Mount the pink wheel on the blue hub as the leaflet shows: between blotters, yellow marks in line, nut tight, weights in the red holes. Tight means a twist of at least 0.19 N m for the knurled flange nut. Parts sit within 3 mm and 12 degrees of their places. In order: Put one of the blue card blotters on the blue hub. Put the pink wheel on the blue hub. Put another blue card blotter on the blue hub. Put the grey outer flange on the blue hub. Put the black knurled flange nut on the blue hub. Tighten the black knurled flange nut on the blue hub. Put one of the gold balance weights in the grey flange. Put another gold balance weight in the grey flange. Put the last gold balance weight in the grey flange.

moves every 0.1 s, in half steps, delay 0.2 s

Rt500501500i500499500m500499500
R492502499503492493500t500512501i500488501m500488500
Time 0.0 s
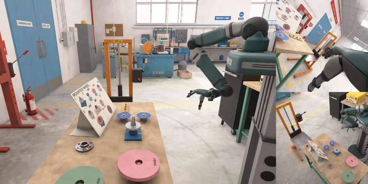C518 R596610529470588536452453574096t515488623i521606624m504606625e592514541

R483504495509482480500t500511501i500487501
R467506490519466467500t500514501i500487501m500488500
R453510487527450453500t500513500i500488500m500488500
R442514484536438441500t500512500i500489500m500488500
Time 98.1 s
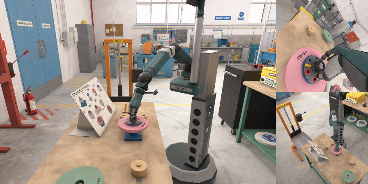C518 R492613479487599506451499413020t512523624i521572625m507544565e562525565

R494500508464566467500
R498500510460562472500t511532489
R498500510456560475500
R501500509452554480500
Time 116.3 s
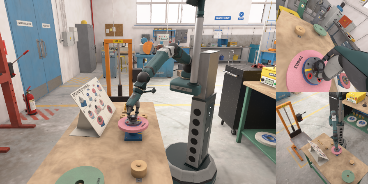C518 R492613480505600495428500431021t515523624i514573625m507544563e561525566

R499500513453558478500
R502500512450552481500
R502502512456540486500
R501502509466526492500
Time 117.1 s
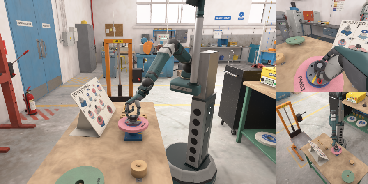C518 R493613480510580440401500484020t509524624i514573625m507544563e562518570

hold
R499500506491506501500t511530490
R499502508477514499500
R499504508470516498500
R499504508473514497500
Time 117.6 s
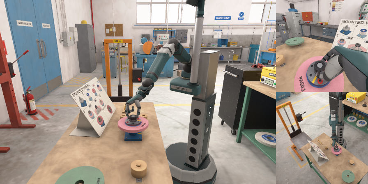C518 R493613480508575434401500488020t509524623i514574625m507545563e562518570

R499502506481510498500t512530490
hold
hold
Rt511528491i505469490
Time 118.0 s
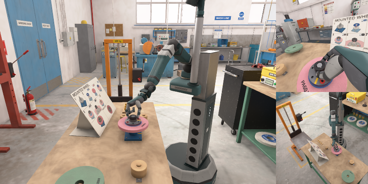C518 R493613480504565424400500495020t510524624i514574625m507545563e562519570

Rt505514497i502485497
Rt499500500i499500500
Rt499498500i499502500
Rt500495500i499504500
Rt503490500i501506500m500499503
Rt504491500m500499506
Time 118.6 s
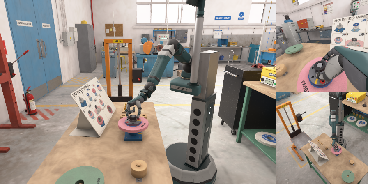C518 R493613480503565424400500495025t510521624i514577626m507545563e562519570

R499500502t504495501i501500500
Rm499500506
R500500500502498501500t502501501m499500506
R500498500508496501500t501501500
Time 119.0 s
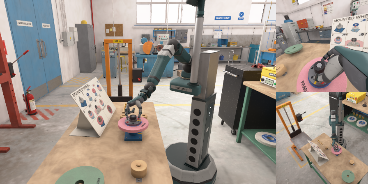C518 R493613481503565424400500496034t514513624i515581626m507544568e561519570

R499496497523488501500
R496494494540478504500m500500501
R498494490556464511500
R498494488567446517500
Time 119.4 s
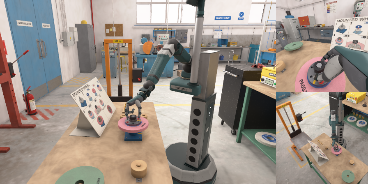C518 R493613481507573432401500490032t515515624i515579626m506544574e562519570

R499494487570432525500
R501494487565422532500
R506496492555416539500
R509498493546412546500
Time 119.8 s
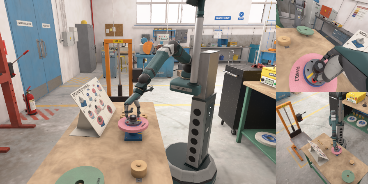C518 R492613480512597477413499451032t515515624i515579626m506544574e561521568

R511500494538412553500
R512502497531414561500
R513504499522424561500
R512504503514440558500
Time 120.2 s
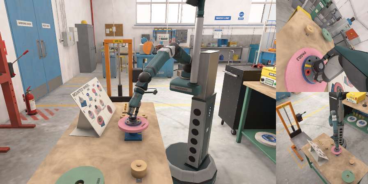C518 R493613480481598508459499409032t515515624i515579626m506544574e562525565

R507504503508456547500
R506504502503472534500
R504502502500486520500
hold
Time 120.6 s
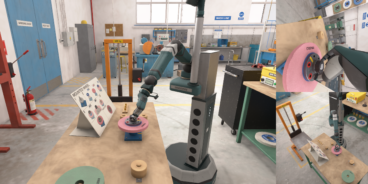C518 R493614480442581500500500400032t515515624i515579626m506544574e566519566

hold
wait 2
Rt500505500i500495500
hold
Ri500494500
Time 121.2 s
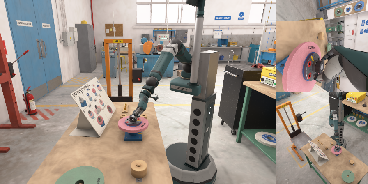C518 R493614480439579499502500400032t515515624i515579626m506544574e566519566

Rt500504500i500499500
Rt500504500
Rt500504500
Rt500501500i500497500
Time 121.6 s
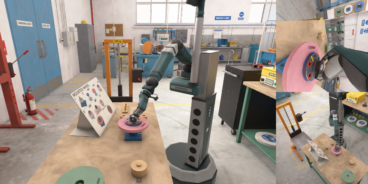C518 R493614480439579499502500400025t515520624i515576626m506544574e566519566

Rt501512498i502484497m500500499
Rt502524493i503472492m500500497
Rt503531489i505466488
R500498500501502498500m500500497
R498498499500510485500t503531489i504467488m500500497
R498498499500524470500i501467488m500500497
R494496499495538456500m500500497
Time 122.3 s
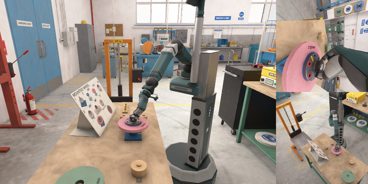C518 R493613480440580499501500400020t516523624i519573626m506544570e566519566

R489492500491550450500
R488492502485558448500t508533489i505468489m500500497
R487492505482562451500
R485494509478566456500t513533489i505470490m500500497
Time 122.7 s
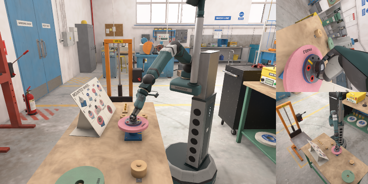C518 R493614479465593508477500403021t510522624i514572625m506544567e564522565

R486496512473568460500
R490496513467566464500t518533489m500501498
R494498515464566467500
R496498514459564469500t521531490
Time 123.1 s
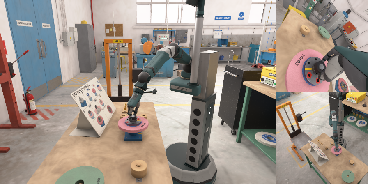C518 R492614479502600498432500426019t503524623i514571625m506544564e561525566

R502500512454562474500
R505502509450554479500t522529490
R507502505452546484500t514526492i506469489
R507502499461534490500
